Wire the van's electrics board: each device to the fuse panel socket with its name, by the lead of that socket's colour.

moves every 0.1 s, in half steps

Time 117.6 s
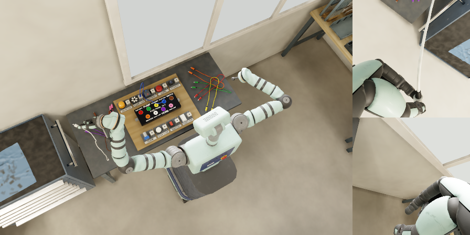C570 R653908476525597495520500598011t513523604i513556605m505537563e697861409 L412802343404505471515423437001t513470604i513451606m505462553e464840305

hold
hold
hold
Lt503478491
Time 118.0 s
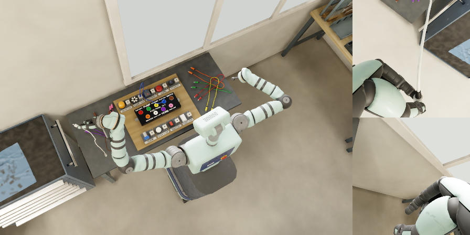C570 R653908476525597495520500598011t513523604i513555605m505537563e697861409 L412802343404505471515423437001t513470604i513451606m505462553e464840305

hold
hold
hold
hold
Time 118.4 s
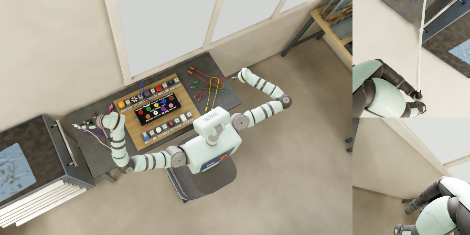C570 R653908476525597495520500598011t513523604i513556605m505537563e697861409 L412802343404505471515423437001t513470604i513451606m505462553e464840305

hold
hold
hold
hold
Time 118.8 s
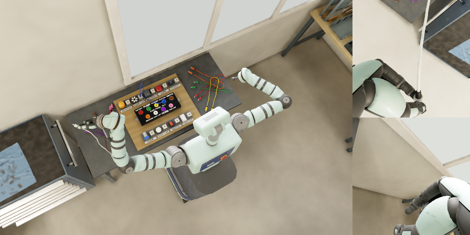C570 R653908476525597495520500598011t513523604i513556605m505537563e697861409 L412802343404505471515423437001t513470604i513451606m505462553e464840305

hold
hold
hold
hold
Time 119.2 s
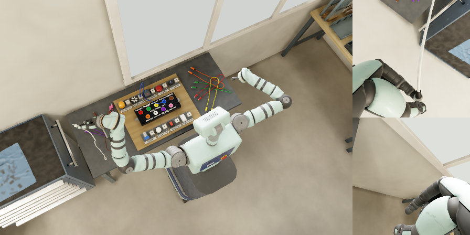C570 R653908476525597495520500598011t513523604i513555605m505537563e697861409 L412802343404505471515423437001t513470604i513451606m505462553e464840305

hold
hold
hold
hold
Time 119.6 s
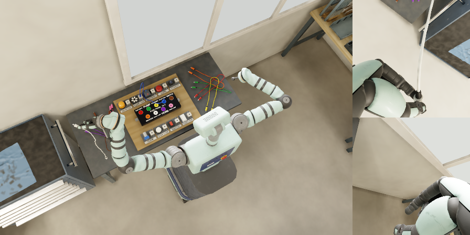C570 R653908476525597495520500598011t513523604i513555605m505537563e697861409 L412802343404505471515423437001t513470604i513451606m505462553e464840305

hold
hold
hold
hold
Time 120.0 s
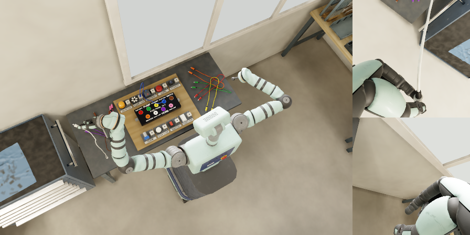C570 R653908476525597495520500598011t513523604i513555605m505537563e697861409 L412802343404505471515423437001t513470604i513451606m505462553e464840305

hold
hold
hold
hold
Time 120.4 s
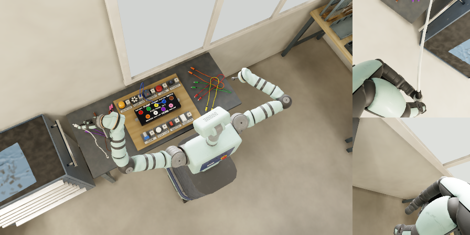C570 R653908476525597495520500598011t513523604i513556605m505537563e697861409 L412802343404505471515423437001t513470604i513451606m505462553e464840305

hold
hold
hold
hold
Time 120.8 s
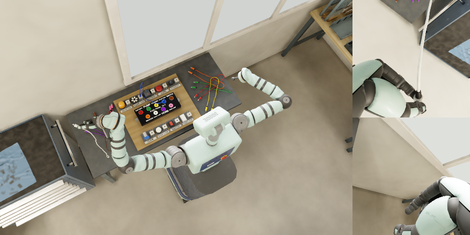C570 R653908476525597495520500598011t513523604i513556605m505537563e697861409 L412802343404505471515423437001t513470604i513451606m505462553e464840305

hold
hold
hold
hold
